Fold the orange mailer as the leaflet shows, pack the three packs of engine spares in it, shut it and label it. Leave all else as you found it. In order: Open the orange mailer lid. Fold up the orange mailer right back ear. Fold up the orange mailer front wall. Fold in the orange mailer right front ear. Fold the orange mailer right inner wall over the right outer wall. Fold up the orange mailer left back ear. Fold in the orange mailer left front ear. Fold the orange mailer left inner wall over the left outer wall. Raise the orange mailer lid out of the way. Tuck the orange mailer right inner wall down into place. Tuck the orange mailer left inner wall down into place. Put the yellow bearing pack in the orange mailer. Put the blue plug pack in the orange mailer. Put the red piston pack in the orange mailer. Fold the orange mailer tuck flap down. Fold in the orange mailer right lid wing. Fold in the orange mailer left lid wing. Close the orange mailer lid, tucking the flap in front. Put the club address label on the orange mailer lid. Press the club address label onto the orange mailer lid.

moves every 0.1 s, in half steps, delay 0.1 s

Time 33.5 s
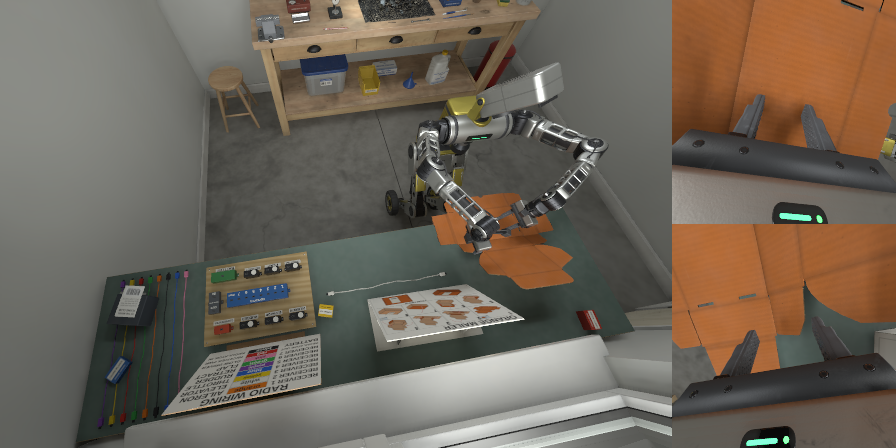C567 R643755334525597505517501401070e593707393 L689771362458590493484500599049e761712418

hold
R500502496
R500504494
hold
hold
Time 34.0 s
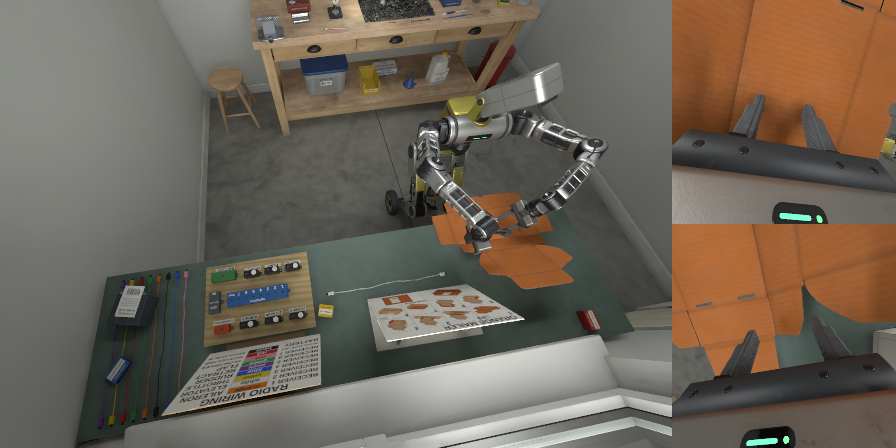C567 R643755334525597505517501401070e593707393 L689771362458590493484500599049e761712418

hold
R498526496500502500500
R496548494500504500500
R496558492502506500500
R498554494
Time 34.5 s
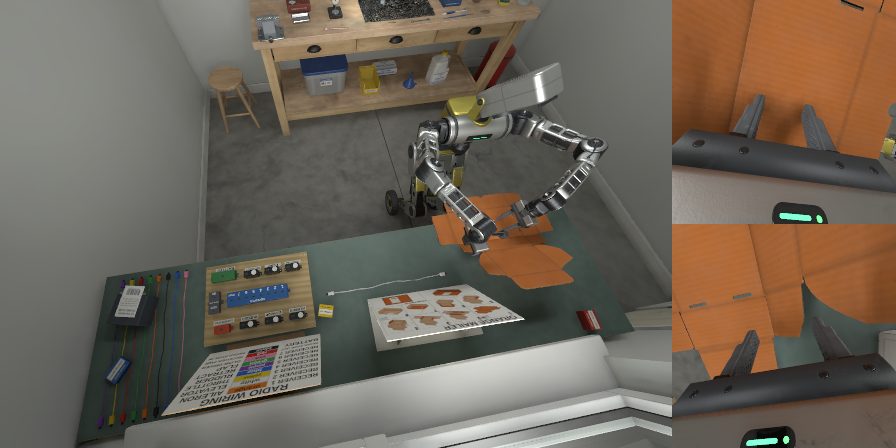C567 R643760333525597504515500401070e592709393 L689771362458590493484500599049e761712418

R500546498500502500500
R500528506
R499500530
R498476550
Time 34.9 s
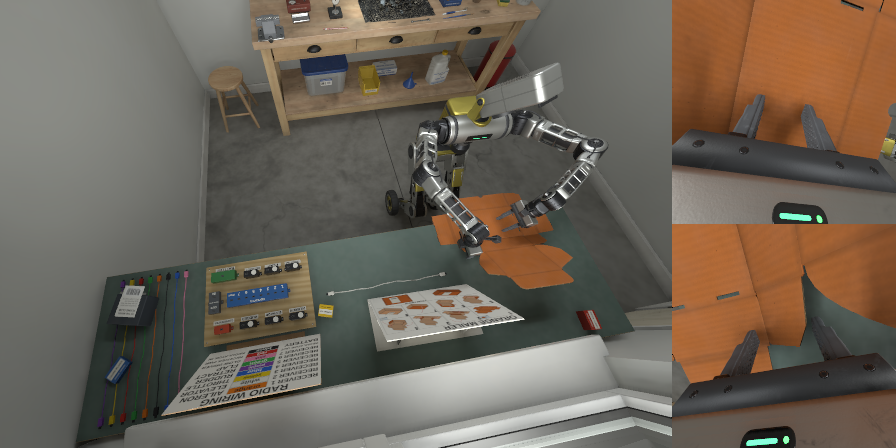C567 R642770334526597504513501401070e590713392 L689771362458590493484500599049e761712418

R501462560e459460528
R511462558
R530460545
R548464534502500498500
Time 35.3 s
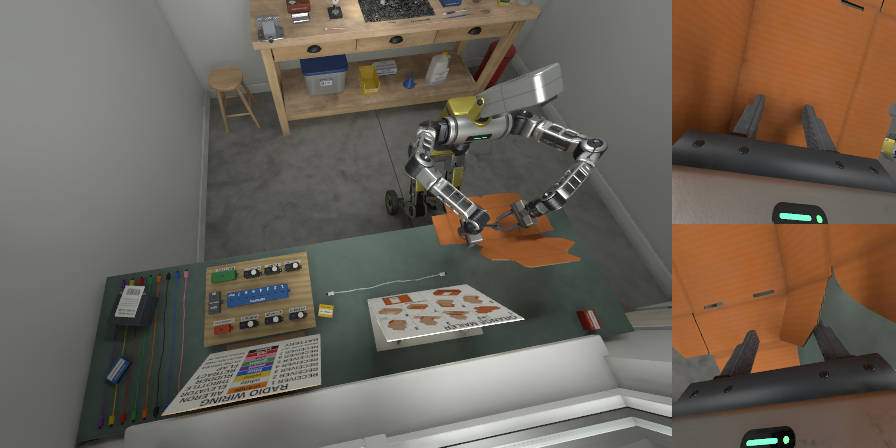C567 R643762345526597504513500401070e582706398 L689771362458590493484500599049e761712418

R565478527502500490500
R573496519503500480500
R572518509505500476500
R566530499503500480500
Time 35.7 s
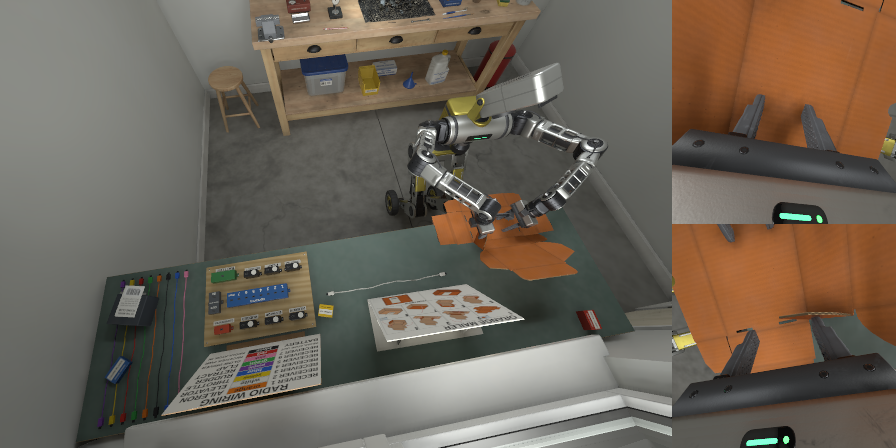C567 R656757352533594504513500401070e584704398 L689771362458590493484500599049e761712418

R540522496501500488500
R506506498
R454478502
R415458514498500500460e432480535
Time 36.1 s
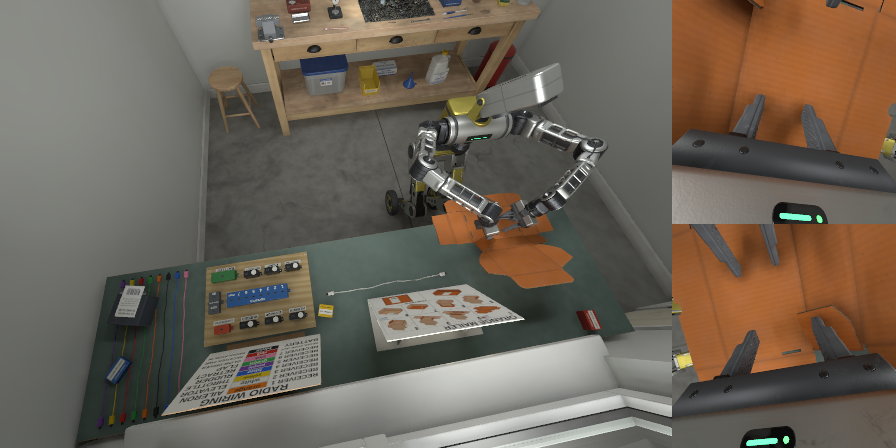C567 R664761352542591506513500401070e586708395 L689771362457590493484500599049e761712418

R424460538490502504460e422468552
R461476564478504511460
R504498584469506517466
R536512594463508520500
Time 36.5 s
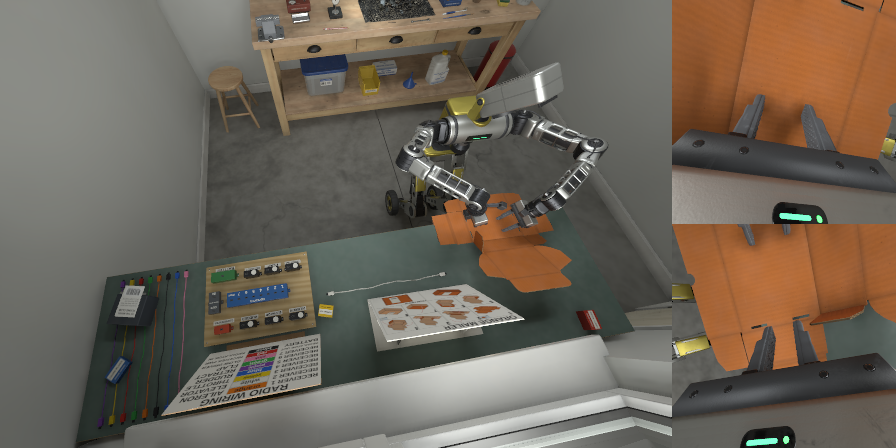C567 R650753361539592497511492401025e571702405 L689771362458590493484500599049e761712418

R551518600461508522500
R553516600463508522500e575410525
R553516600463508520500
R553518600463508520500
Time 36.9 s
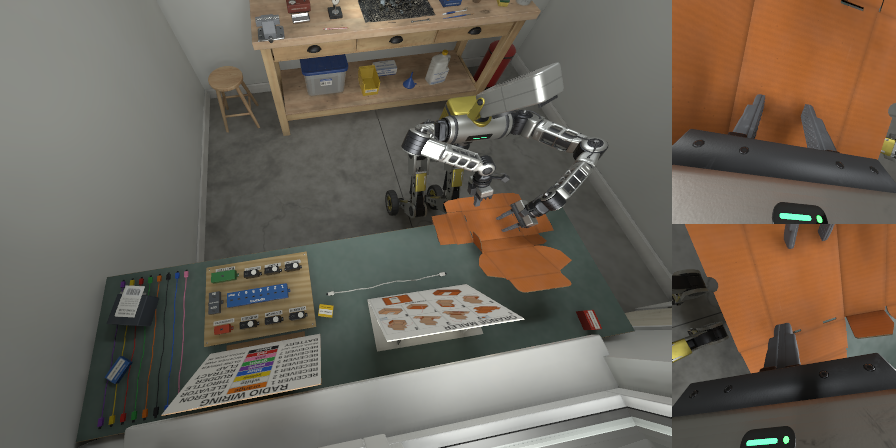C567 R660756382523592468509465407000e579686412 L689771362458590493484500599049e761712418

R554528592465508518500
R558544581471508513500
R563568563484506507500
R562588539496502502500e646528507
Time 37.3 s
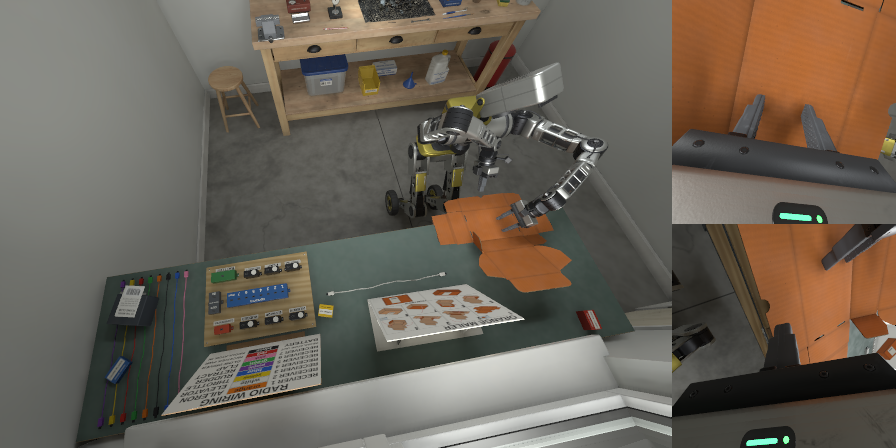C567 R672761403509582443511442419000e613671419 L689771362458590493484500599049e761712418

R542584498e598538491
R518568465e547538476
R506546458e512538461
R504526466e492534458
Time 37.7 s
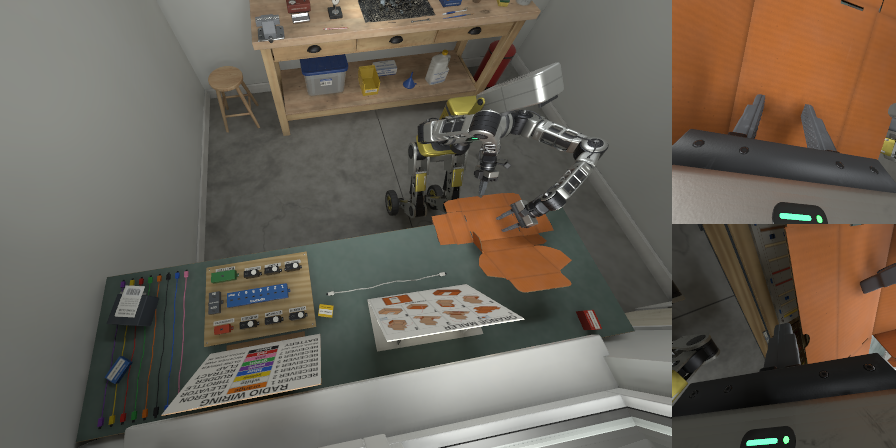C567 R681778404507580441511440420000e636678418 L689771362458590493484500599049e761712418

R503494476e477512477
R501466484e468488497
R501452488e466476508
R501450484e464476510
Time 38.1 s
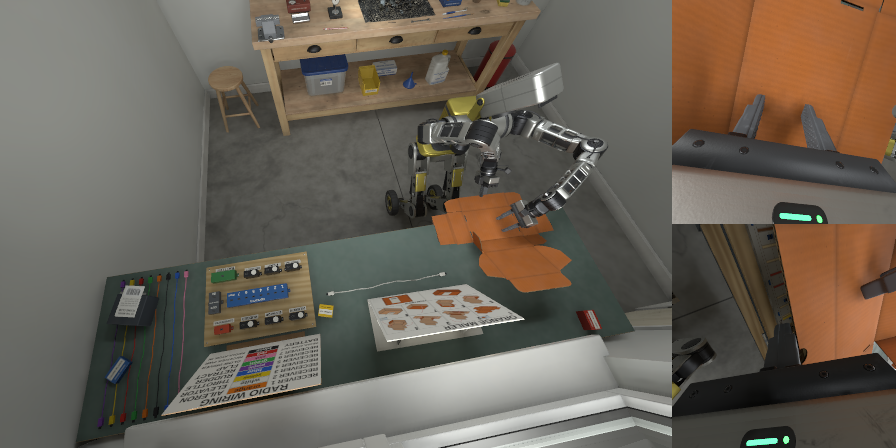C567 R682778400508581441511441420000e632681413 L689771362458590493484500599049e761712418

R501448480
R503446476
R504448464
R506452452
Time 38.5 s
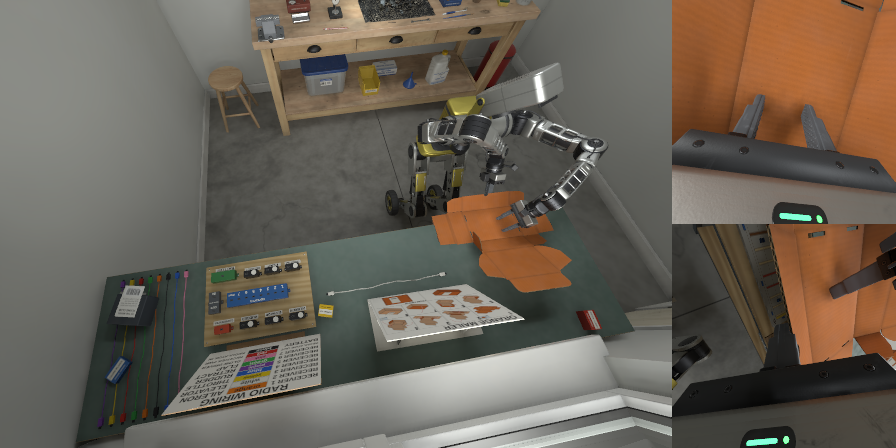C567 R682767396507581441510441420000e625677415 L689771362458590493484500599049e761712418

R507464442
R509476434
R511494429
R509510434e505516484
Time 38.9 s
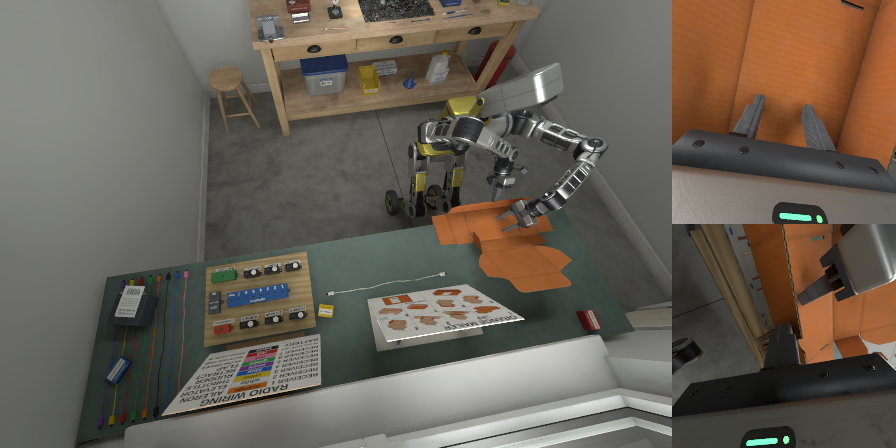C567 R683760385507581442510442420000e618677412 L689771362458590493484500599049e761712418

R506512458
R501506488
R497496522
R490490549502500498500
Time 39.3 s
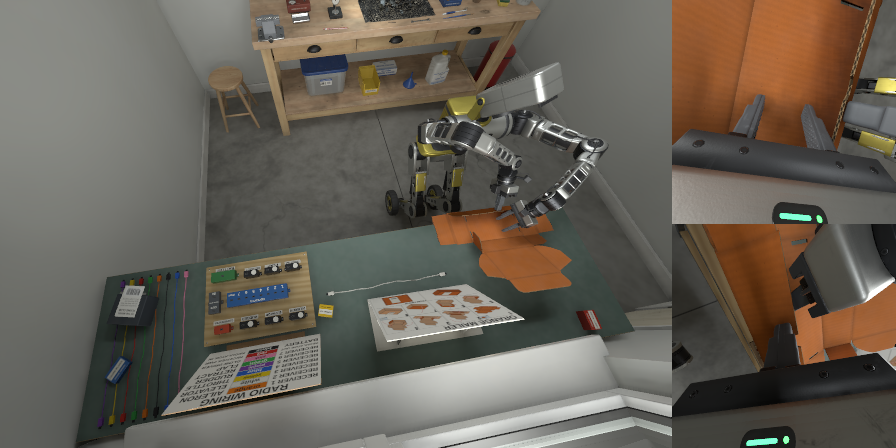C567 R685761377507581441510441420000e619679410 L689771362458590493484500599049e761712418

R472498553516496489500
R454508542529492481500
R437516533539490474500
R433518531545488470500
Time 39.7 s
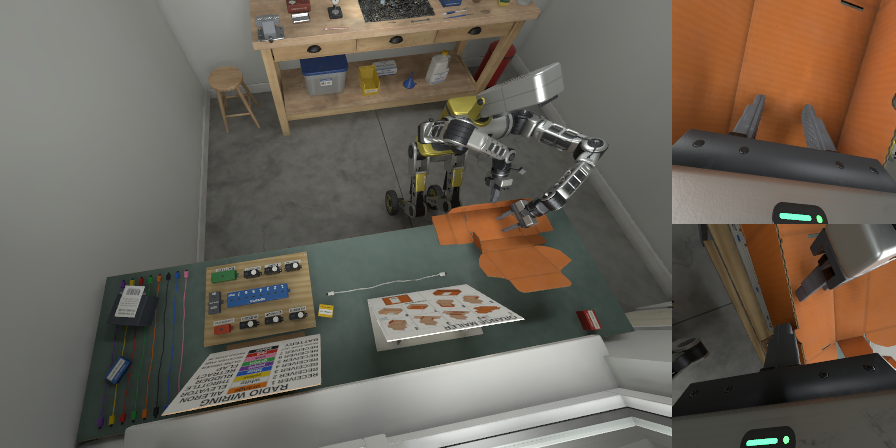C567 R679759386516585450508449415000e607678410 L689771362457590493484500599049e761712418

R431516529547486468500
R431514527545486468500
R431514523545488468500
R429512517541490472500
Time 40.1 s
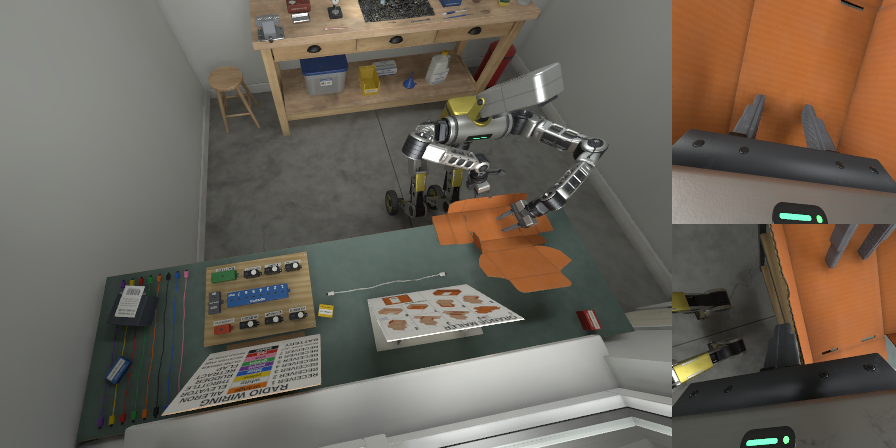C567 R664762393540590482509477403000e573694409 L689771362457590493484500599049e761712418

R424514502527492481500e410574552
R419520488516494489500
R419522482510496494500
R423522482508498496500
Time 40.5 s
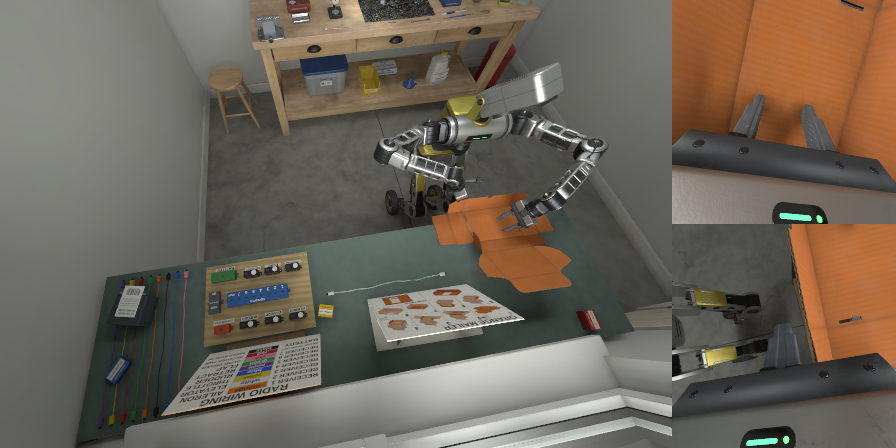C567 R647765394555584504512497401000e551712420 L689771362457590493484500599049e761712418

R453512486
R484506493
hold
hold
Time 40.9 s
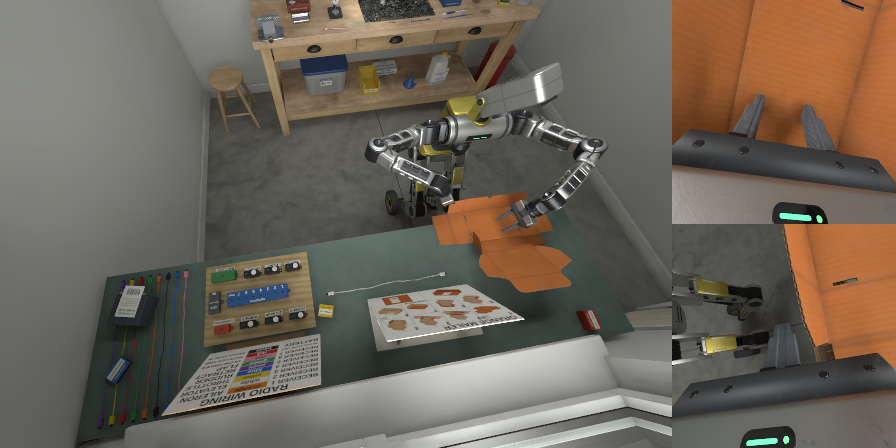C567 R637768392557582507513500401000e545719427 L689771362457590493484500599049e761712418

R503490468502500500500
R505480436
R513476425
R521476431
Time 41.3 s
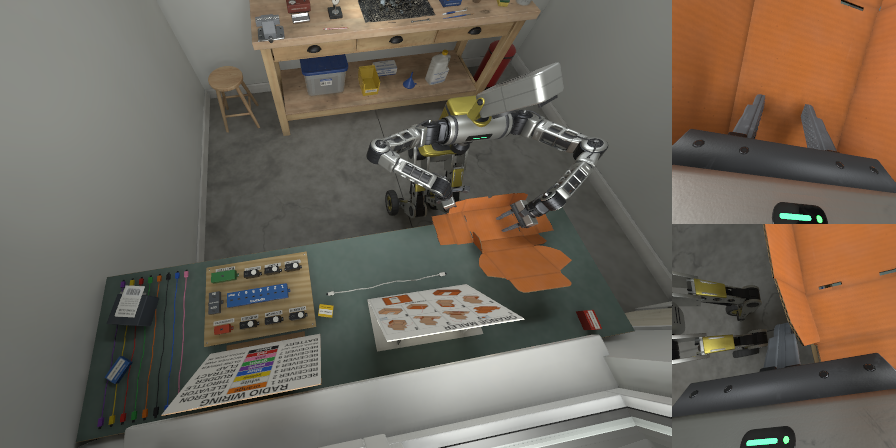C567 R637766385557582508513501401000e547717423 L689771362457590493484500599049e761712418

R537474444e546470454
R554478459
R569484477
R574494493
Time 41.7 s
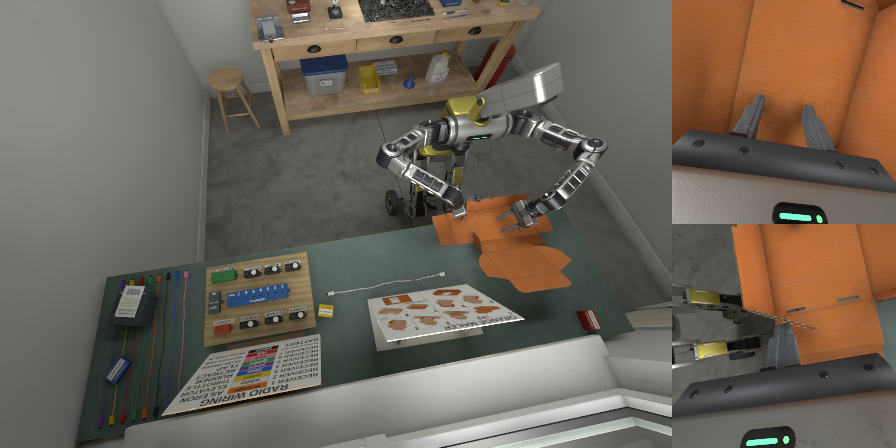C567 R645761374556582509513501401000e557712413 L689771362457590493484500599049e761712418

R571508513500500500500
R563518525
R539514520
R504504504
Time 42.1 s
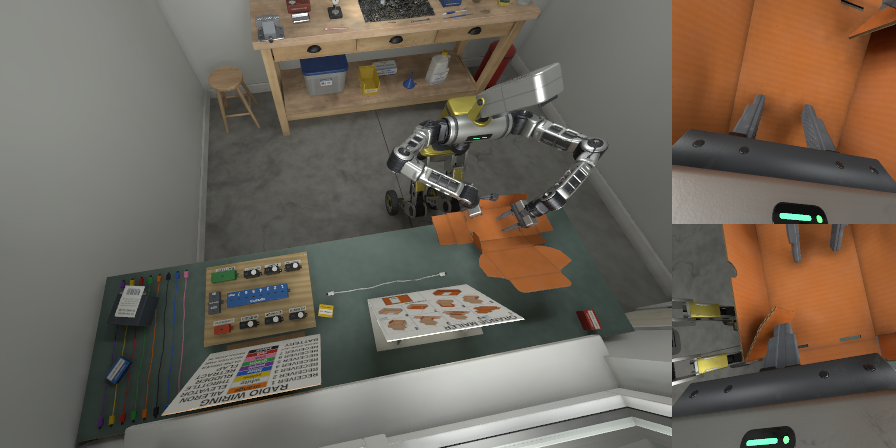C567 R660761376556582508513501401000e566709406 L689771362457590493484500599049e761712418

R454492492e469504523
R409484486500500500540e442510547
R389484485500500500540e433520557
R387492487500500498536e435530559
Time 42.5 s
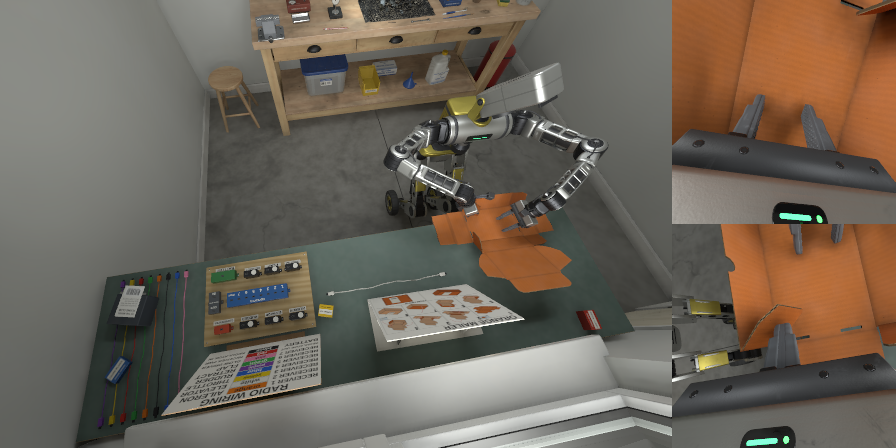C567 R651760376556582508513500401009e560710410 L689771362457590493484500599049e761712418

R388510495e439536561
R390526503502498496500e445542563
R392534507502498496500
R392536507502500496500
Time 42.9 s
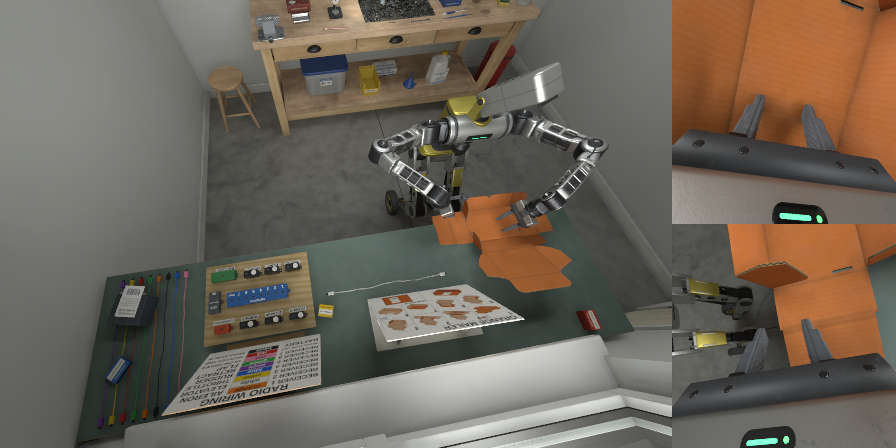C567 R627761375558581508513500401045e547718424 L689771362457590493484500599049e761712418

R392536505502500496500
R404540506502500496500
R470558507
R538572506
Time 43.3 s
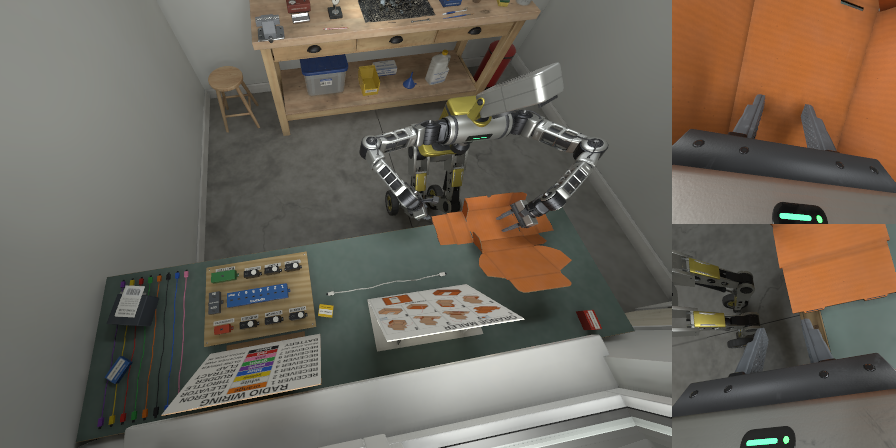C567 R604768377562578508513500401045e539727437 L689771362458590493484500599049e761712418

R556560503
R542532502
R528492501
R520460501e504484496
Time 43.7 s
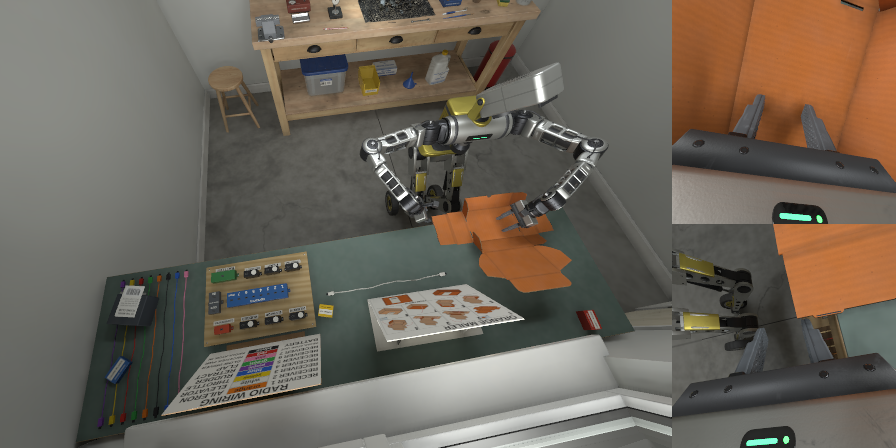C567 R612780378561578509514501401045e540728434 L689771362458590493484500599049e761712418

R518446497
R524442495
R535436488
R547430480
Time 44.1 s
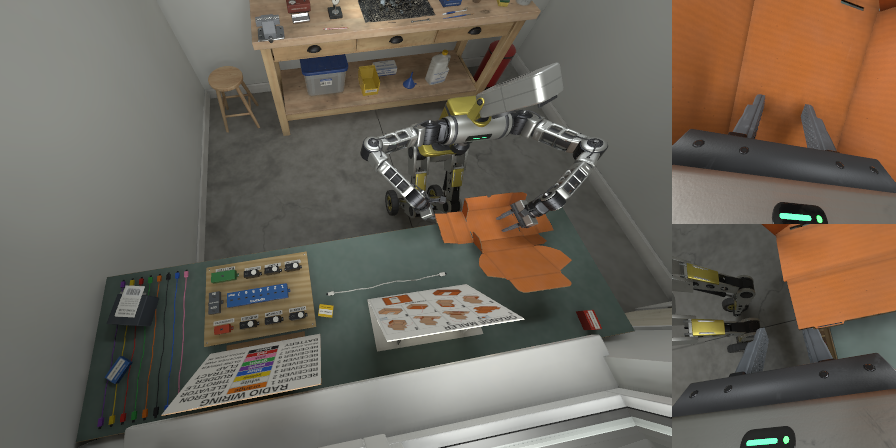C567 R616770378561579508513500401044e541724433 L689771362458590493484500599049e761712418

R559434473
R571442473
R583456474e545458444
R585468478e550458448
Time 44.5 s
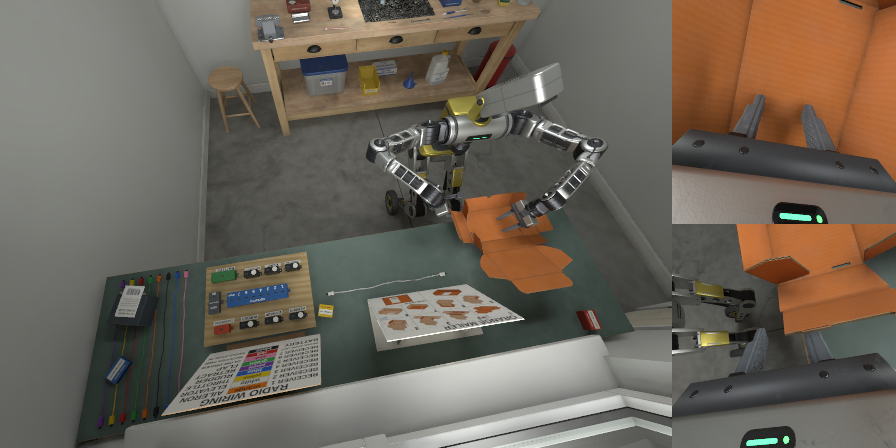C567 R628756374561579509513500401045e547717423 L689771362458590493484501599049e761712418

R585476486
R588482494
R590496502
R590510504
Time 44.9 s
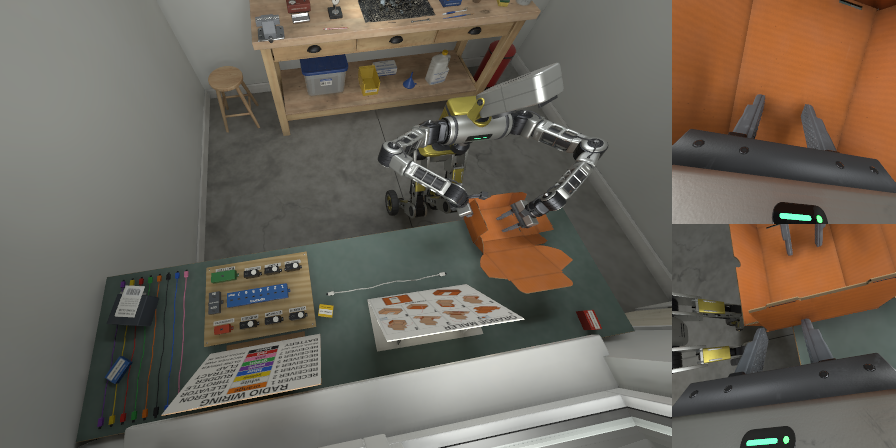C567 R647750371561579509514501401046e558709413 L689771362458590493484500599049e761712418

R586528504e550486464
R576540506e549490468
R546530506
R516510501
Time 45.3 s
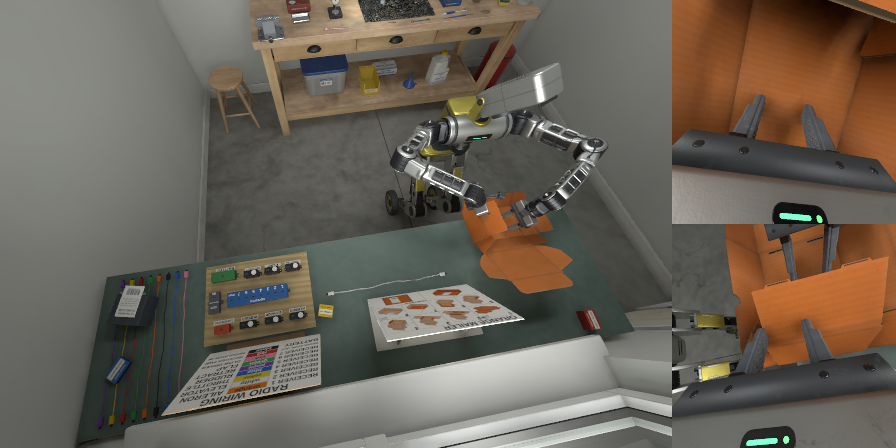C567 R664754373561579509513500401045e569706405 L689771362458590493484500599049e761712418

R476482495
R444452491
R431432489
R441420487500500502505 L502522504
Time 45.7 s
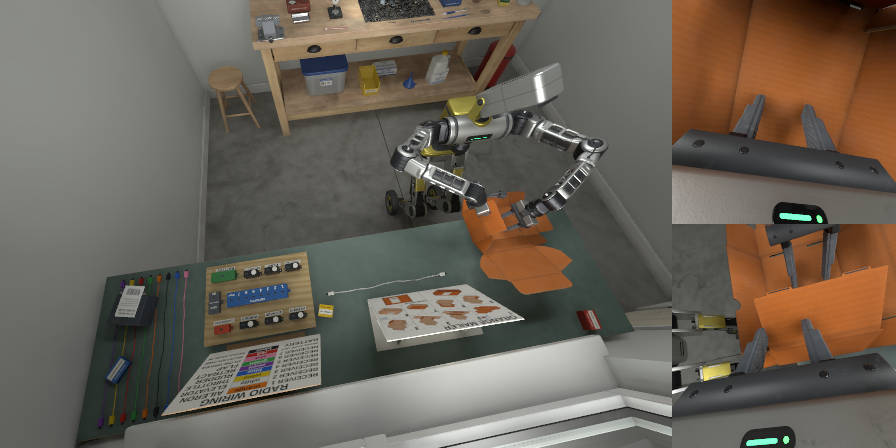C567 R661750373561579509513500401045e567706407 L689771362458590493484500599049e761712418

R465420474500500508500 L514492499504502496500
R492432458499500516500e544454490 L532462493504502494500
R529476445495500530500 L559446479500502492500
R559522439496500536500 L585452474499504488500
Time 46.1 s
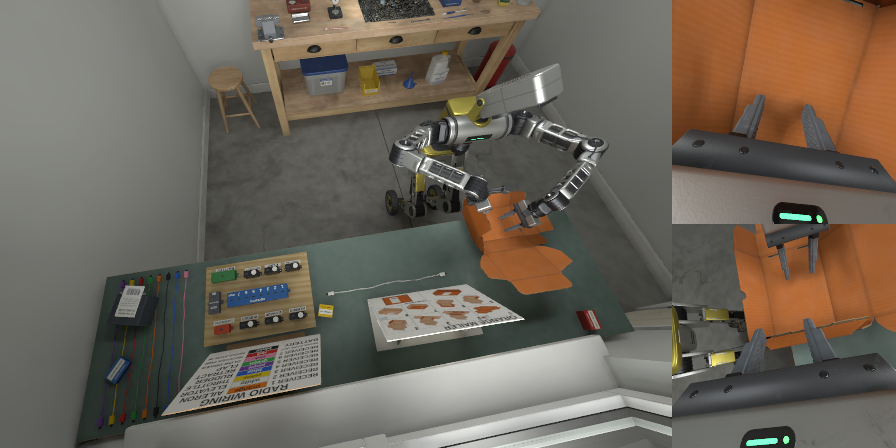C567 R653733367557582508513501401050e568700409 L692767361460591495484499599050e761710419

R568570457497500524500 L595464470501502488500e504482510
R559600483 L595466468503502488521
R550612502 L593466468503504486500
R548612506e527534475 L590476464503504486500
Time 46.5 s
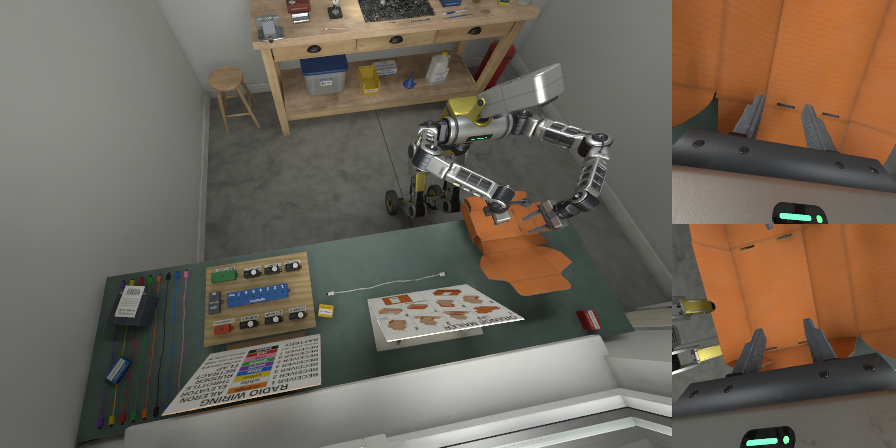C567 R667745358541591507513501401050e587698399 L712758355468595496486500599061e762707421

R538598504e523530479 L570500453
R522582503e515528483 L544520450500500496500
R508568502 L520520467
R502554502 L505510488
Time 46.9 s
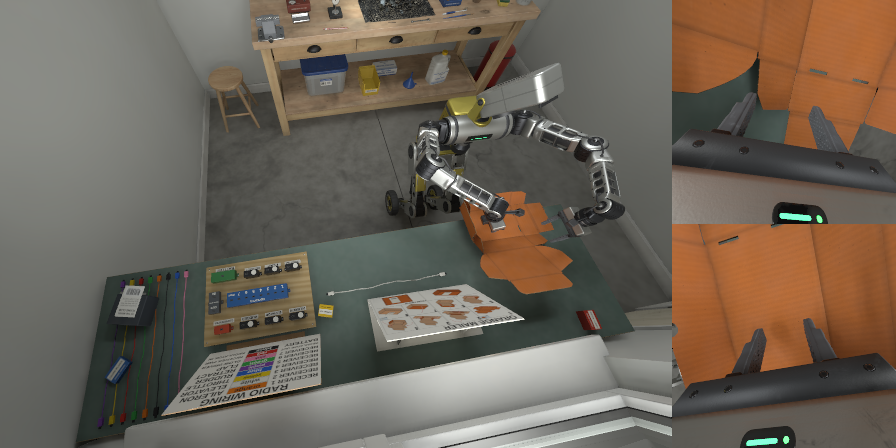C567 R675767359542591506513501401050e592705394 L727757345474596498488499599071e757709417

R500530502
L500502498
hold
hold
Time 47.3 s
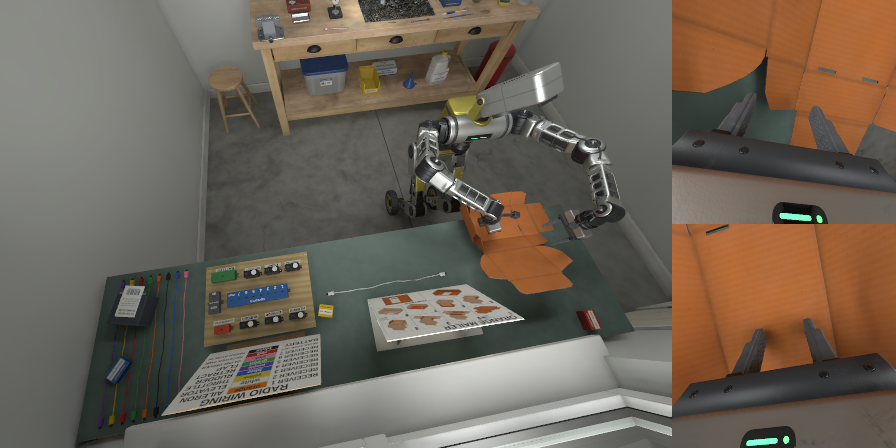C567 R675771359543590505513500401050e592707394 L727758344474597497488499599071e756710416

hold
hold
L502502496
L502502494
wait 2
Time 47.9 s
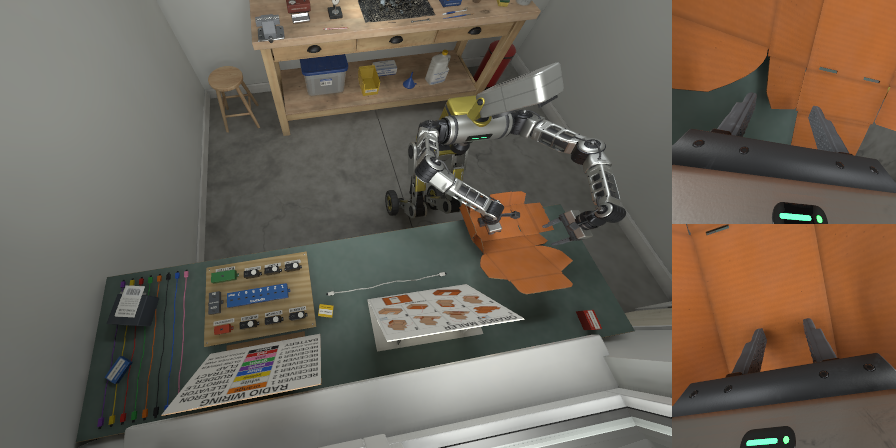C567 R675771359543590505513500401050e592707394 L728758344474597497488500599071e756710416

hold
L498540496500498500500
L496574494500496500500
L498568498
L496536506
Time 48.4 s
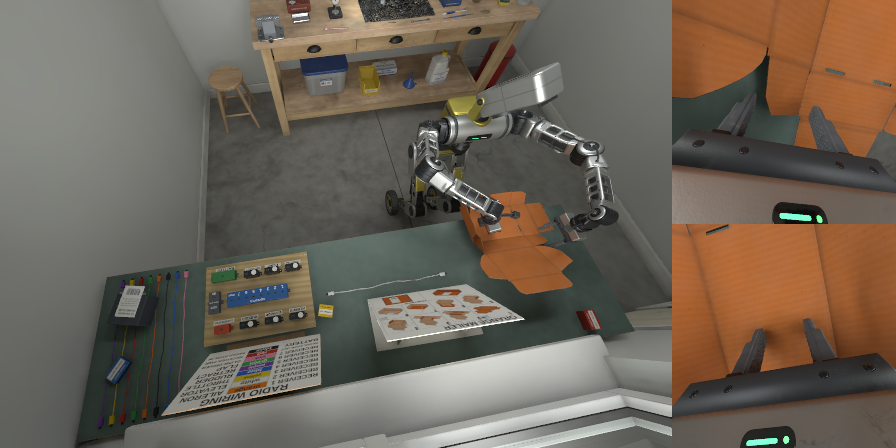C567 R675771359543590505513500401050e592707394 L727765343474597497486500599071e757713415

L491504530
L488480553
L483462557
L470460551
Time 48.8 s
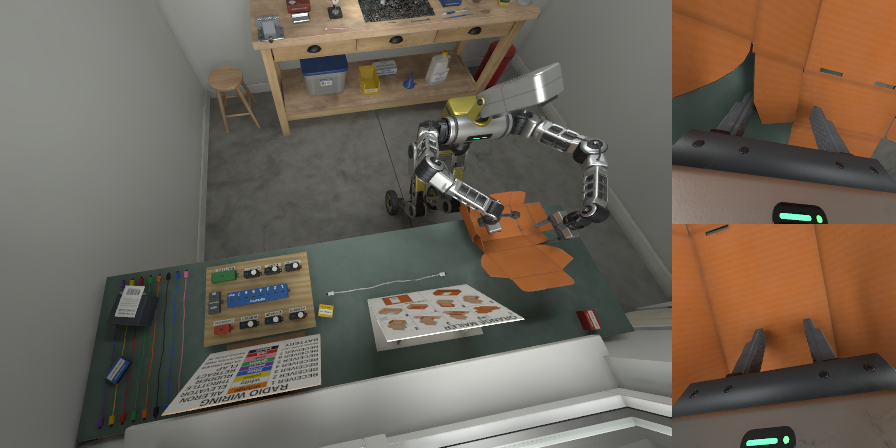C567 R675771359543590506513500401050e592707394 L726767349475597495485501599071e763712420

L453458530
L441464513500502504500e482474497
L430480501499502514500e482486491
L424500496499500522500
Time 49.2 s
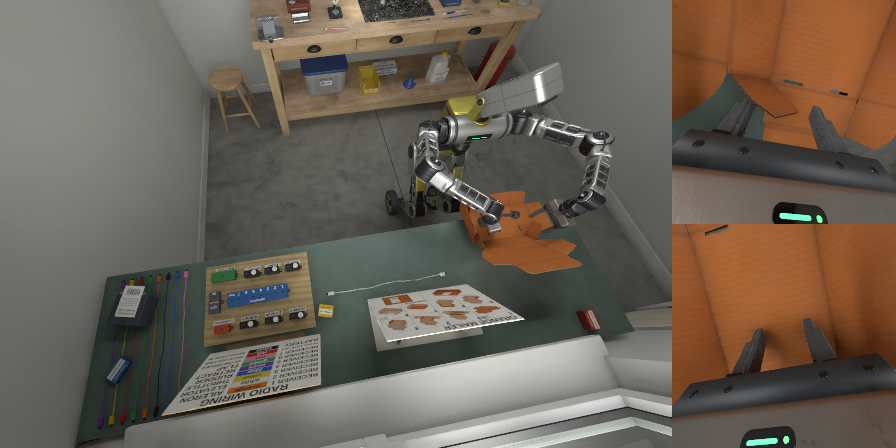C567 R675771359543590506513500401050e592708394 L716758357474596496486500599071e764706423

L427522489497500524500
L437534483497500520500
L465526486499500512500
L496508496
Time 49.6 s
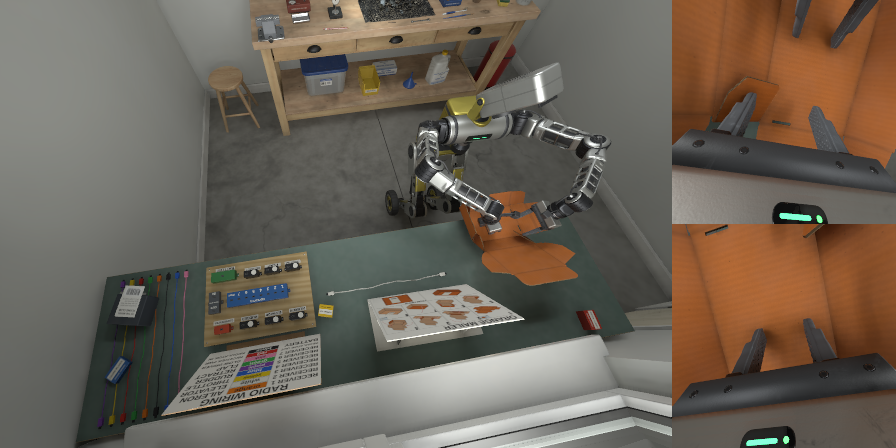C567 R675771359543590506513500401050e592708394 L701761355459591494486500599071e762710420

L543482514
L582464532500500502460
L596462548500500502460
L589470560500502502460
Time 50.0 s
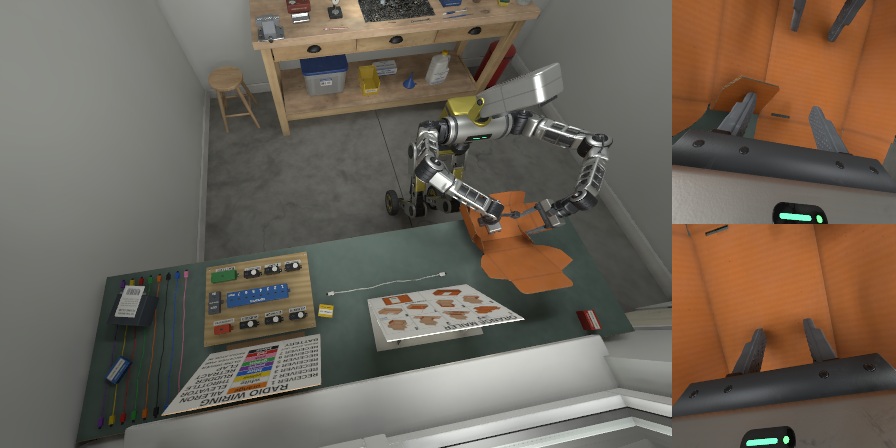C567 R675771359543590506513500401050e592708394 L708758359457590494486500599069e768710425

L566492581500500506463e568508585
L543514600500500510500e569520597
L531524609501500512500
L529524611501500512500
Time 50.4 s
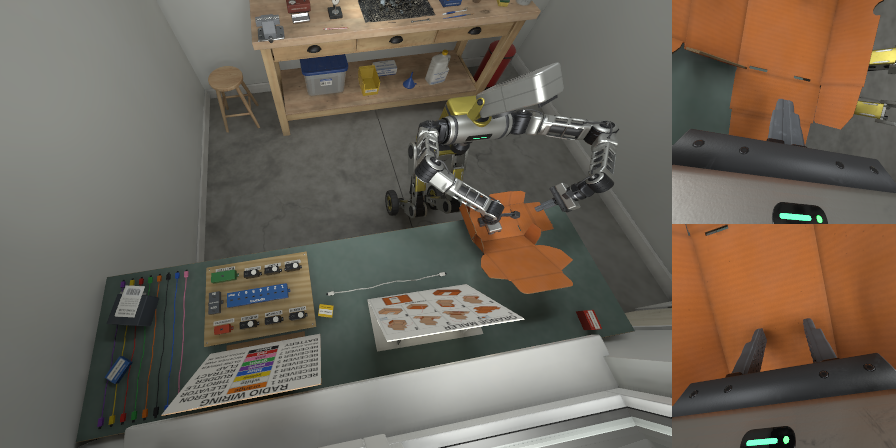C567 R675771359543590506513500401050e592707394 L723755376453588493486500599000e783712443

L527526611500500510500
L519530605500502510500
L492540576500502508500
L464550540500500506500
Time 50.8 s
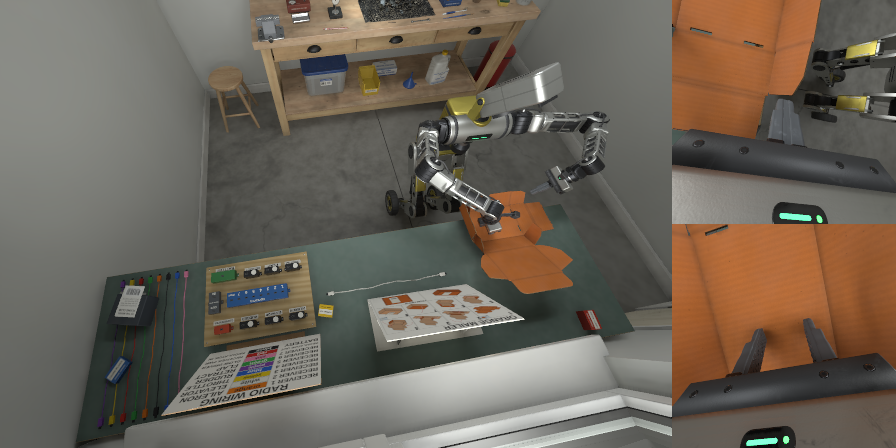C567 R675771359543590506513500401050e592707394 L729761400446584492486500599000e793723468

L448546502
L449532474
L470506453e487472441
L493478440
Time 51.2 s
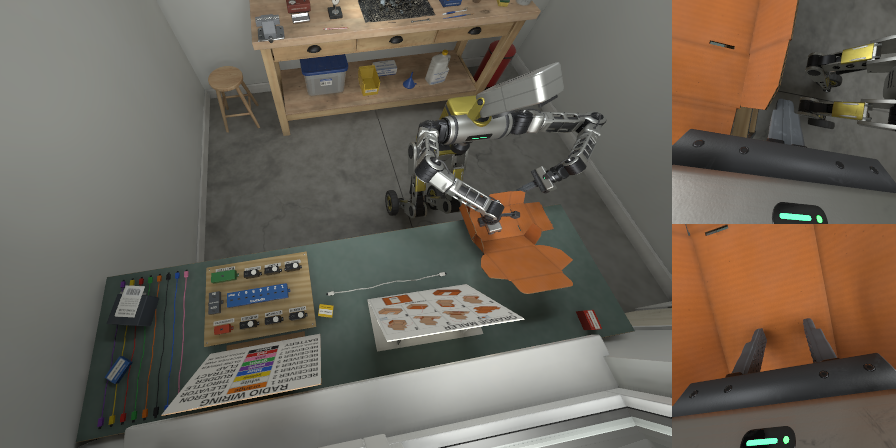C567 R675771359543590506513500401050e592707394 L719769403444582492486500599000e793725466

L501464434500500500500
L493462434
L473464443
L454470454
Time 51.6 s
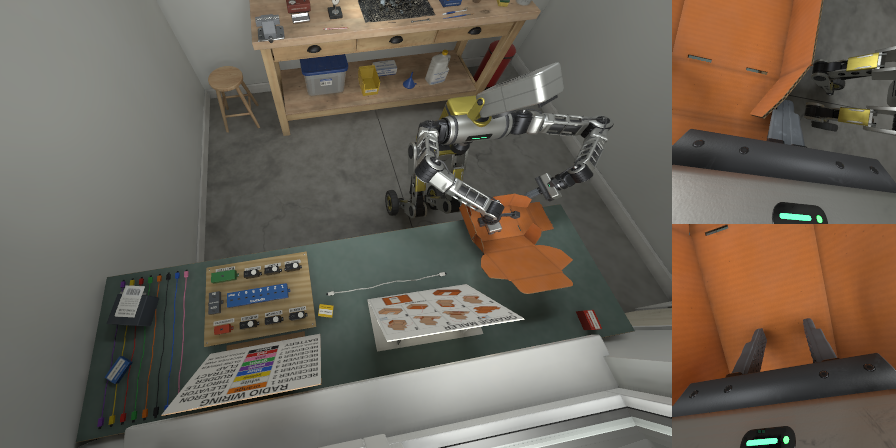C567 R675771359543590506513500401050e592707394 L717763390444582493486500599000e789719454

L438482467
L431494477e470474453
L430512493
L434522505
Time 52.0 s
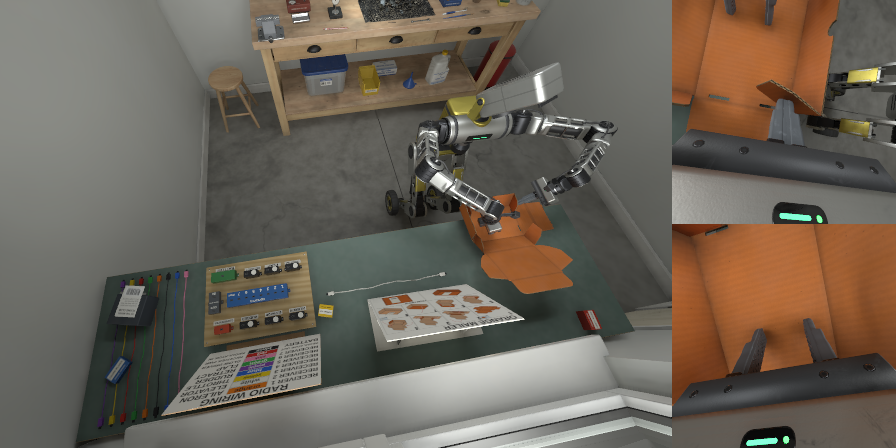C567 R675771359543590506513500401050e592708394 L705759383444582493486500599000e782713442

L460520506
hold
hold
hold
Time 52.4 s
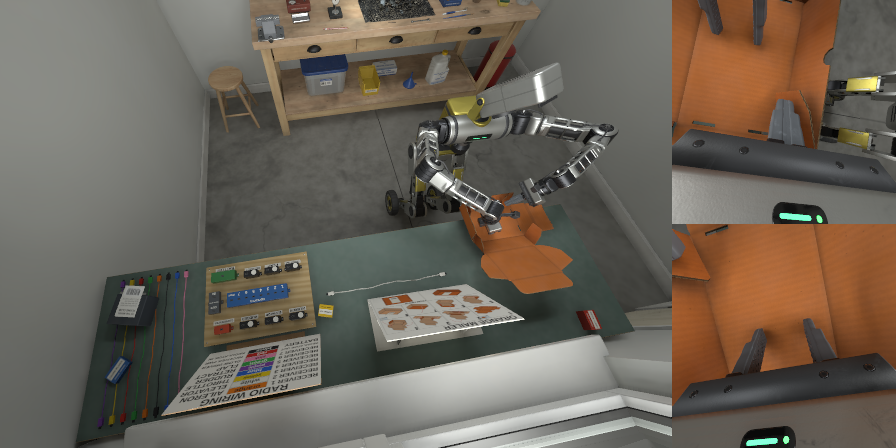C567 R675771359543590506513500401050e592708394 L696761384444582492486500599000e779712437

hold
L548492506
L595482516500500500540
L613482521500498500540
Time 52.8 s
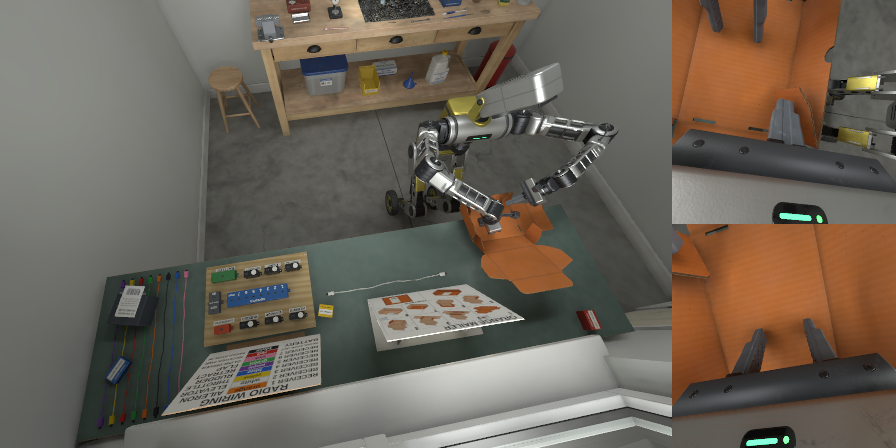C567 R675771359543590506513500401050e592708394 L699761385444582492486500599000e781713440

L611492521500500500536e538524578
L609510523500500502500e532530577
L607526525500500504500e525538571
L605536527502500506500e519538567
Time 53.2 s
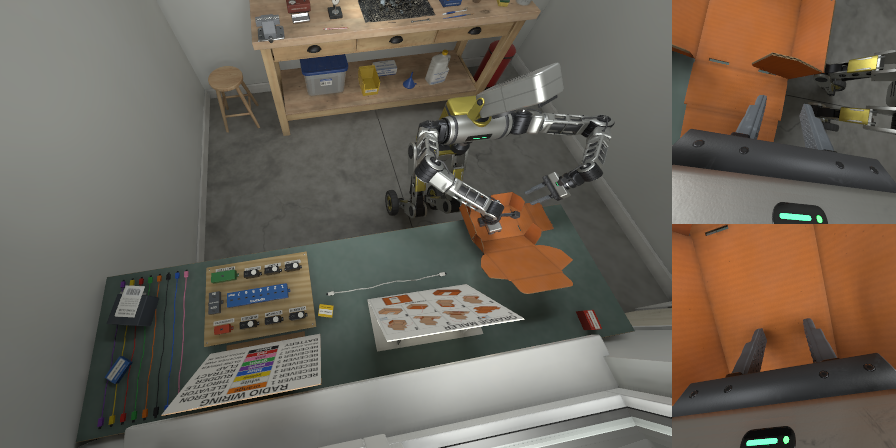C567 R675771359543590506513500401050e592708394 L724759390443582491485501599046e790719458

L603538529502500506500
L603538529500500504500
L591542526500500504500
L529558511
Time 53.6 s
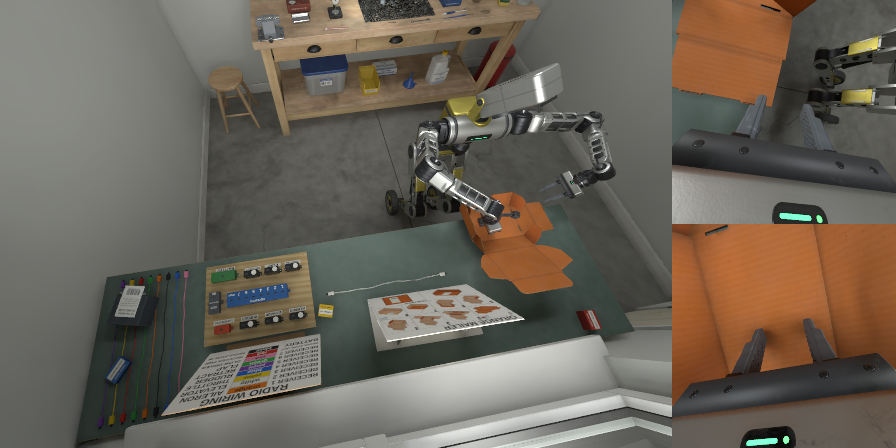C567 R675771359543590506513500401050e592708394 L747766397439579491485500599046e794727472

L464572494
L445558489
L460530492
L472492493
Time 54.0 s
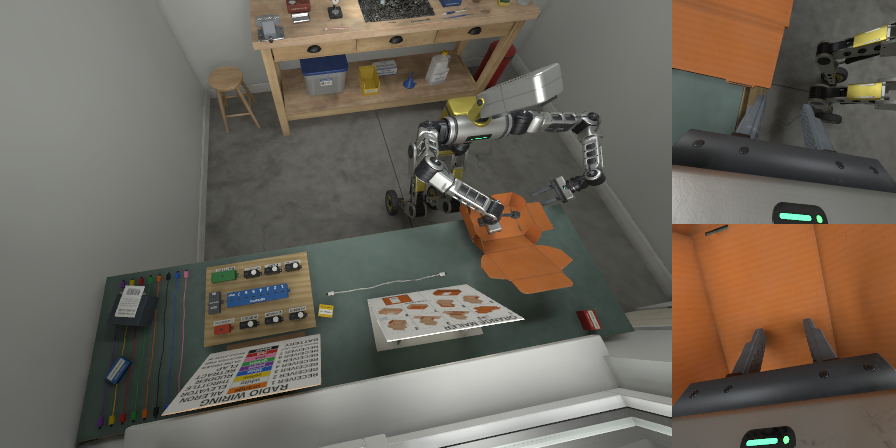C567 R675771359543590506513500401050e592708394 L745779397439578491486499599046e794730472

L480462493
L484446491
L477442487
L467436478e495470472
